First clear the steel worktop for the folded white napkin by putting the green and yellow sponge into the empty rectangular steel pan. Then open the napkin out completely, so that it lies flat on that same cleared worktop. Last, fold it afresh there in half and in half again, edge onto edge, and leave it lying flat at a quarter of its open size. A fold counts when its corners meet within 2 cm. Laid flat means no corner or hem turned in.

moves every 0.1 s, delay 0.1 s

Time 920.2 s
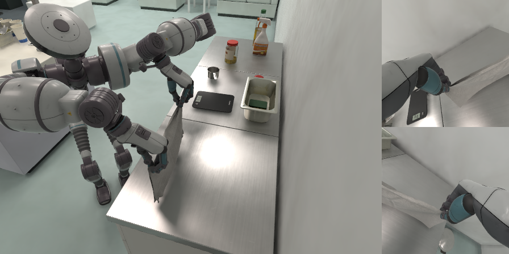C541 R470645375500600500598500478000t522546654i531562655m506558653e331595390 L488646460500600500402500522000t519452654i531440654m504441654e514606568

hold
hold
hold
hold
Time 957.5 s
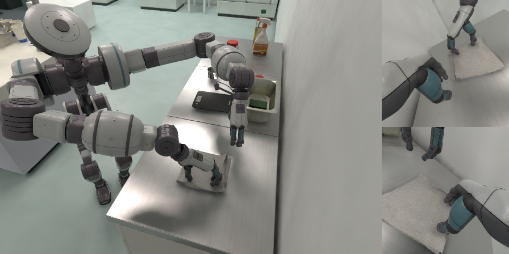C541 R509692397502600500599498488070t521513653i530603655m506603655e370617397 L545679440500600500500500600037t522471653i530414654m506413654e519632576

R498500495
R499500495
R499501495
hold
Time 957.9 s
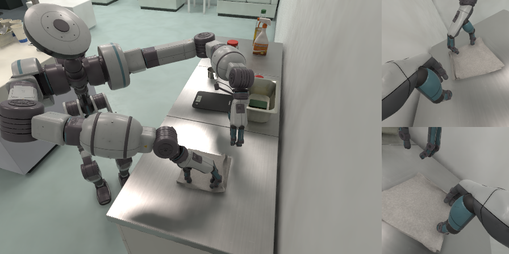C541 R509692395502600500599498488070t521513653i530603655m506603655e369618396 L545679440500600500500500600037t522471653i530414654m506413654e519632576

R500500499
hold
hold
L485501500497503500500
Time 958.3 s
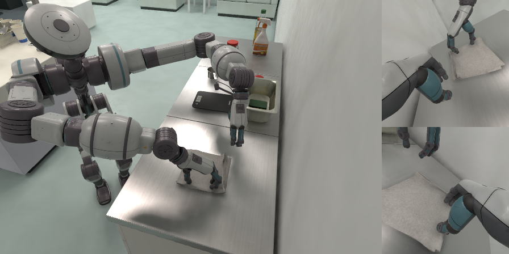C541 R509692394502600500599498488070t521513653i530603655m506603655e369618396 L545679440500600500500500600037t522471653i530414654m506413654e519632576

L469503500493506501500
L457504501491508502500
L452504501489510502500
L450504500489511502500
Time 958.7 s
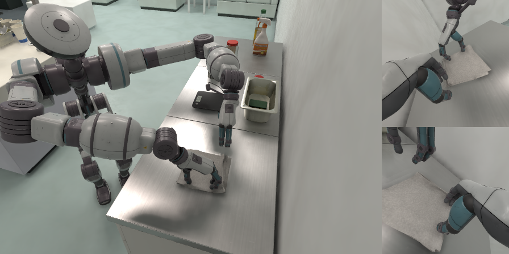C541 R509692394502600500599498488070t521513653i530603655m506603655e369618396 L531680440498599490509510599037t521471653i530414654m506413654e518636581

L450505500489511502500
L451505500489510503500
L454505500489510503500
L463506499491508502500
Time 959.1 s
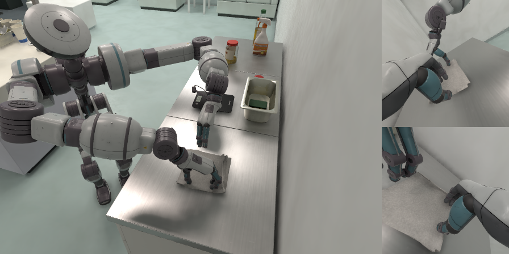C541 R509693394502600500599498488070t521513653i530603655m506603655e369618396 L509682439493596474524526594037t521471653i530414654m506413654e516643589

L473509498494506502500
L484512495497504502500
L492514493
L496514493
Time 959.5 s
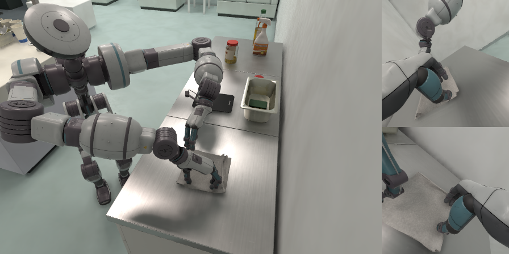C541 R509692394502600500599498488070t521513653i530603655m506603655e369618396 L499686438489594468530534589037t521471653i530414654m506413654e515645591

L498513494
L499508496
hold
hold
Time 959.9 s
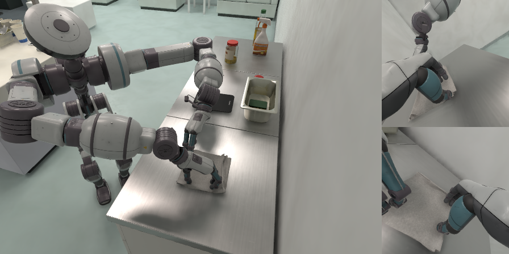C541 R509693394502600500599498488070t521513653i530603655m506603655e369618396 L498690435489594468530534589037t521471653i530414654m506413654e516644588

hold
L499503498503500499500
L498506495506500498500
L499507495505500498500
R500500499 L500505498
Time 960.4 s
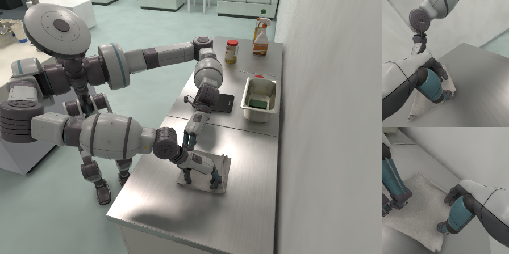C541 R509692394502600500599498488070t521513653i530603655m506603655e369618396 L498692435490595472531530590037t521471653i530414654m506413654e517642586

L500503501
hold
L499502499
L498502497
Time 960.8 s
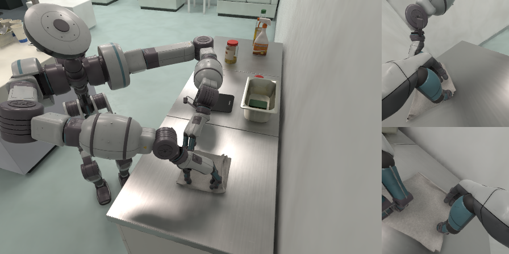C541 R509692394502600500599498488070t521513653i530603655m506603655e369618396 L498693434491596473531528591035t521469653i530414654m506413654e517641584

L497501497
L497501497
L498502497
L498502497
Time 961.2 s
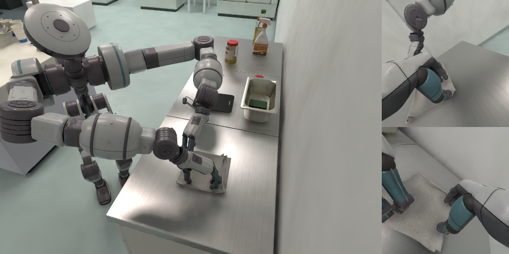C541 R509692394502600500599498488070t521513653i530603655m506603655e369618396 L497693433491596474531528591035t521470653i530414654m506413654e518640583

Lt500502500
Lt500502501
hold
hold
R500491500t500506500i500497500m500496500 L500496502
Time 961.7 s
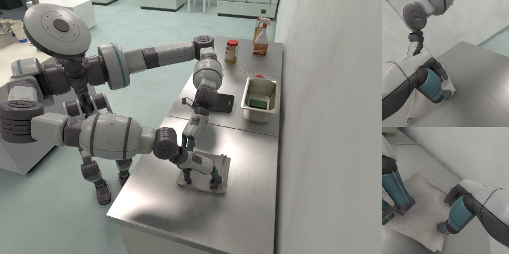C541 R509692394502600500599498488070t521513653i530603655m506603655e369618396 L496693433491596474531528591035t521470653i530414654m506413654e518639583

R500482500t500509500i500493500m500493500e498490502 L501489504t501503500
R498479503500497500500t500512500i500490500m500490500e496490501 L503484505t501501500
R495482508500492500500t500511500i500489500m500489500 L505482506
R493488509500487501500t500509500i500489500m500494500 L512485505500498500500t500499499
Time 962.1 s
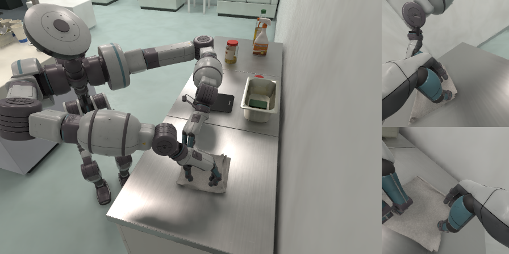C541 R508687394502600500599498490055t521521653i530597655m506596655e368615396 L497689434491596474531528591038t522472654i530414654m506413654e517640584

R492494510499483502500t500502500i500495500m500494500 L519489505500496500500
R492498511499482502500t500502500i500496500 L529493504500495501500t500499500
R492498513500481502500t500504499i500496499m500497499e499516495 L535495503499494501500
R492499514500481502500t501518496i500487497m500494498e500515497 L538496502499493500500
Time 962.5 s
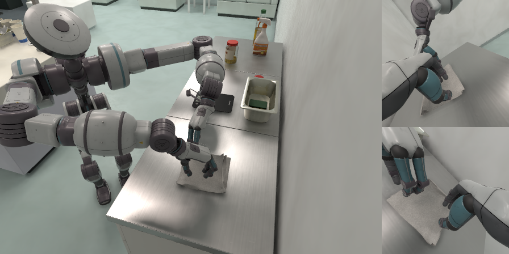C541 R505683399500600498599500513040t521528653i530587655m506588655e366620393 L505684436492596473527528592037t522471653i530414654m506413654e516642588

R491499514500481502500t500501500i500501500m500499500e501514498 L539497499499492499500
R491499514500482502500t500504500i500498500m500498500e504513499 L538498492499491500500
R492498513500482502500t499491502i500507502m500502501e505510501 L536498484499491500500e505491487
R491499513500481502500t500495501e507510502 L534500479500491499500e506491481
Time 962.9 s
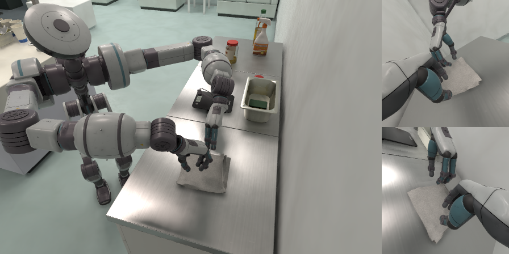C541 R501682405499600497592502540029t521535652i530583654m506585654e366626392 L522682435495595470516530594036t522470653i530414654m506413654e516641587

R492499513500481502500 L532500477500491499500
R493499514500481502500i500501500m500501500 L528500479499491499500
R494500515499482502500 L523500482499492500500
R495500517499482502500 L515503486499495500500
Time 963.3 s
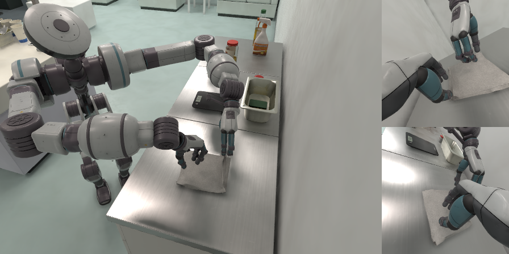C541 R497682411497600496577505564035t521530653i530586655m506586654e369630393 L536682426498595470503530595036t522470653i530414654m506413654e519637579

R498500521499481503500e517502511 L509507489499497499500
R501502524498481503500e521498514 L504511492
R505503526497482502500 L501512494
R506503526497482501500 L499512495
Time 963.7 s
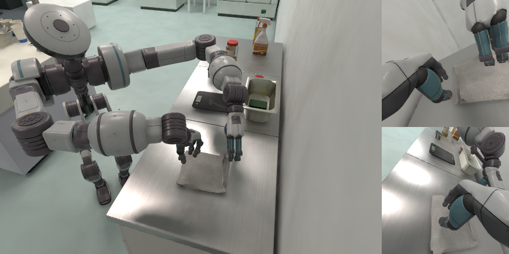C541 R496682419496600493556508583036t521530653i530586655m506586654e376632397 L540684421500595469498531595036t522470653i530414654m506413654e520635574

R506504526498482501500 L499510495
R505506523498484502500 L499506497
R504509519498487502500
R502512511499492501500e510503508
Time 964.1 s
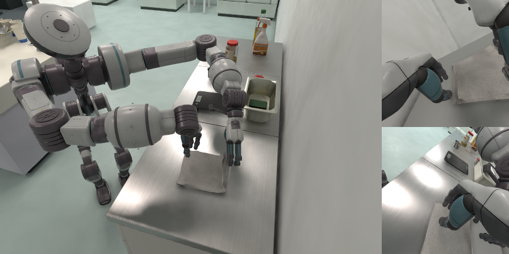C541 R499684430497599488532513594036t521530653i530586655m506586654e386634404 L540689419500595469498531595036t522470653i530414654m506413654e520635572

R501514505
R500509500
L500500499
hold
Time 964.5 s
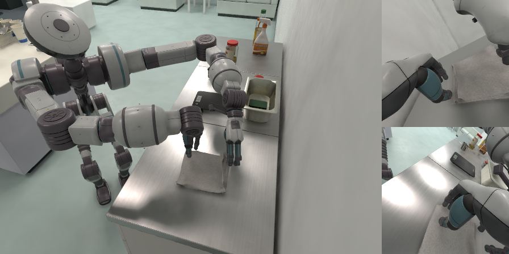C541 R499689433497599487525514596036t521530653i530586655m506586654e388636406 L540689419501595469498531595036t522470653i530414654m506413654e520635572

hold
R500505501 L499506501
R500510501 L498511502
R500511501 L498512501
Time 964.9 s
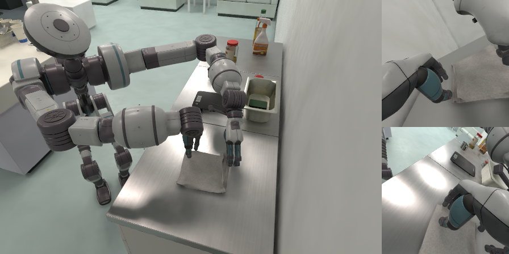C541 R499690433497599487525514596036t521530653i530586655m506586654e388636406 L540690419501595469498531595036t522470653i530414654m506413654e520635572

R500508501 L499509500
R500504501 L500505500
R500501500
R499500499
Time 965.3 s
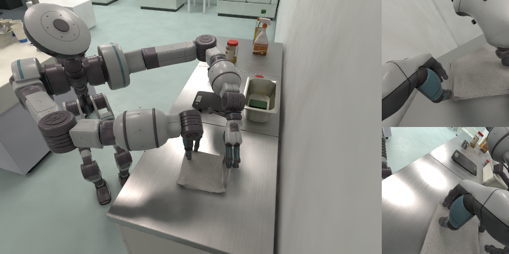C541 R499693433497599487525514596036t521530653i530586655m506586654e388638405 L539693420501595469498531595035t522469653i530414654m506413654e520635572

R498501499 Lt499502500
R497501499
R497500499 Lt499503500
R497500499
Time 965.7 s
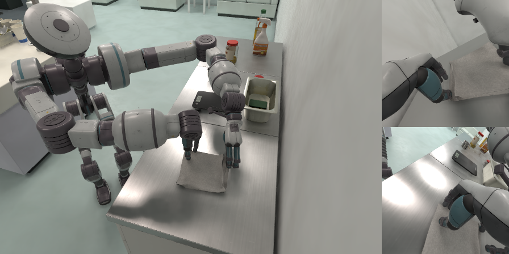C541 R498693433497599487525514596036t521530653i530586655m506586654e387638405 L540693420501595469498531595035t521469653i530414654m506413654e520635572

R497501499
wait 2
Lt499503501
hold
Lt499504501
hold
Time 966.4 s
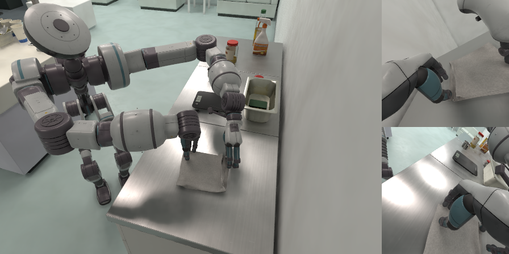C541 R497693433497599487525514596036t521530653i530586655m506586654e386638404 L539692419501595469498531595035t521469653i530414654m506413654e520635572

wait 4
R501501500i501501499 Lt500505500
hold
Ri500501500
Lt499505501
R500498499m500501501
R500494499i500499500
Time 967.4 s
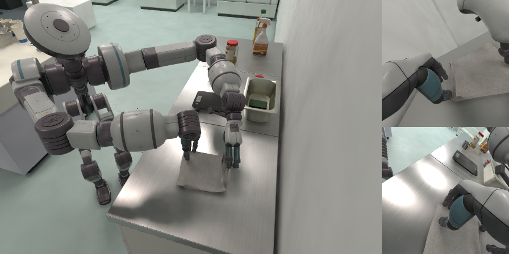C541 R497693433497599487525514596036t521530653i530587654m506586654e386638404 L539693419501595469498531595036t521470653i530414654m506413654e520635572

R501491498e500492501 L500497500
R501492496 L500486501
R501493494m500499499 L492479501t500501500
R500494493 L477479501t501497499
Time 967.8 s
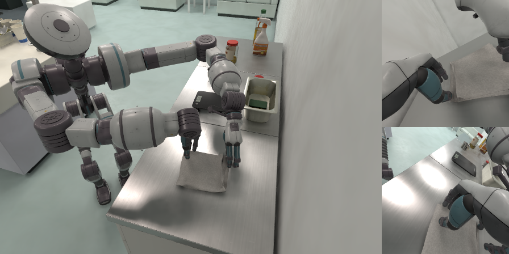C541 R497690432497599487525514596036t521530653i530586654m506587655e386636404 L540690420500595469498531595040t521474654i530414654m506413654e520635572

R500495494 L468487502
L469496502t500497500
L477505501
L488513501
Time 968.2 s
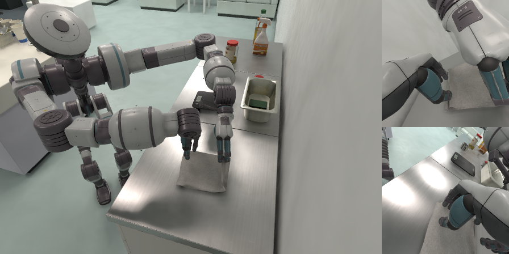C541 R497688430497599487525513596036t521530653i530586654m506586654e387636404 L528684420501595469498531595037t521471653i530414654m506413654e519634576

L495516500
L498516500
L501511500
L504505501
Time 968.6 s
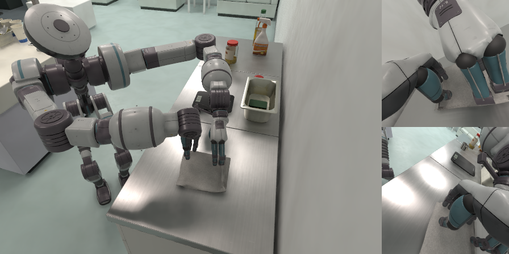C541 R498688430497599487525514596036t521530653i530586654m506586654e387636404 L525690421501595469498531595036t521470653i530414654m506413654e519635576

L505501501
L505500500
L505500500
hold
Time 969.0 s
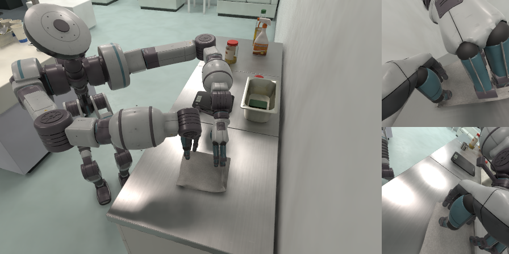C541 R498688430497599487525514596036t521530653i530586654m506586654e387636404 L527692421501595469498531595036t521470653i530414654m506413654e519635575

hold
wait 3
R500499500
hold
hold
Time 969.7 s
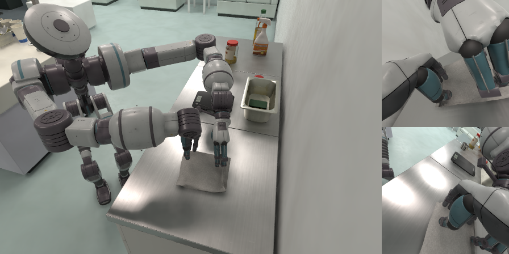C541 R498688430497599487525514596036t521530653i530586654m506586654e387636404 L527692421501595469498531595036t521470653i530414654m506413654e519635575

hold
R501503505 L502490501
R503505509 L506482501
R503505509 L513485501
